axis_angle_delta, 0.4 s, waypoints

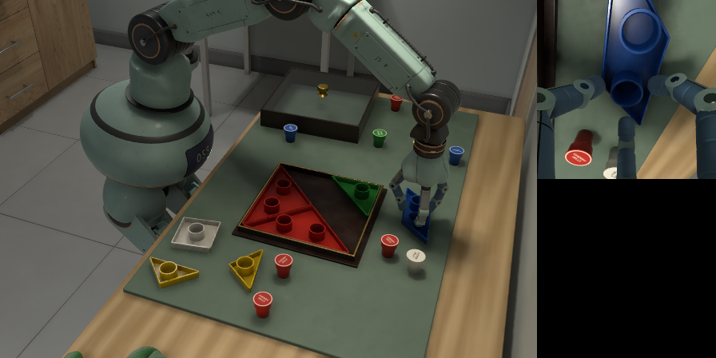R 605 -112 53, 0 0 -100, 97 -24 0, 46, tips 0 -31 146, 27 16 147, -27 15 146. Base. Camera 675 -1141 857, -29 75 -59, 93 37 0

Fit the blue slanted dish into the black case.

position: 0.0 0.0 -1.0; gripper: 3.6; thumb: 0.0 0.6 0.0; index: -0.5 -0.3 0.0; middle: 0.5 -0.3 0.0
